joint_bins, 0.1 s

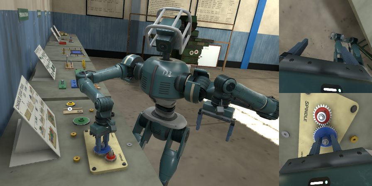R joints 82 19 -89 87 -97 87 -17, 478 -39 50, 0 1 -100, 100 -8 0, 33. L joints 148 95 -122 132 -75 112 -139, 273 373 208, -1 0 -100, 0 -100 0, 110. Torso joints 400. Base. Camera 1049 494 607, -79 -50 -34, -56 82 10

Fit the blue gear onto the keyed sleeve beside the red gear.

128 127 127 128 127 128 127 49 128 128 128 128 128 128 128 255 128 128 128 128
